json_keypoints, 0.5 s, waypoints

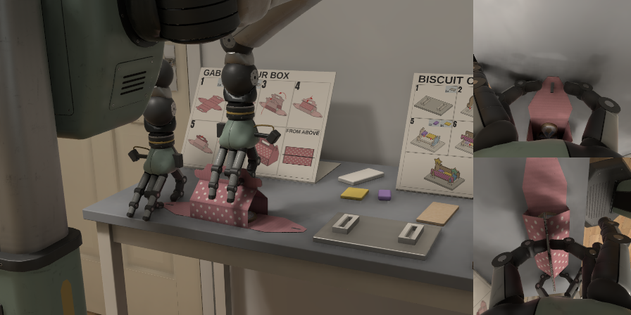R 449 -109 842, -4 1 -100, -99 12 4, 0, tips 0 -13 128, 23 79 145, 0 2 129, -23 78 145. L 475 103 760, 1 0 -100, 99 -11 1, 32, tips 0 27 129, 23 -102 129, 0 -23 130, -23 -101 130. Base. Camera -686 -665 1261, 86 43 -27, 44 -90 -4
{"right": {"points": [453.3, -109.8, 961.5, 458.6, -110.2, 841.2, 438.8, -107.9, 842.0], "thumb": [0.0, -13.4, 127.9], "index": [23.0, 78.6, 144.8], "middle": [0.0, 2.2, 128.7], "ring": [-23.0, 78.4, 144.8]}, "left": {"points": [474.4, 103.9, 879.7, 501.0, 100.3, 759.9, 449.6, 106.3, 759.5], "thumb": [0.0, 26.8, 128.7], "index": [23.0, -102.2, 129.3], "middle": [0.0, -22.7, 129.8], "ring": [-23.0, -101.0, 130.4]}, "base": [0.0, 0.0, 0.000]}

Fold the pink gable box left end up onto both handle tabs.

{"right": {"points": [453.0, -109.9, 958.7, 457.8, -110.3, 838.3, 438.0, -108.0, 839.2], "thumb": [0.0, -5.4, 123.2], "index": [23.0, 78.8, 144.7], "middle": [0.0, -11.4, 119.8], "ring": [-23.0, 78.0, 145.0]}, "left": {"points": [475.1, 104.9, 892.1, 492.7, 100.3, 772.2, 457.9, 104.3, 772.1], "thumb": [0.0, 20.9, 126.6], "index": [23.0, -93.3, 137.0], "middle": [0.0, -14.6, 126.7], "ring": [-23.0, -92.9, 137.3]}, "base": [0.1, 0.1, 0.000]}
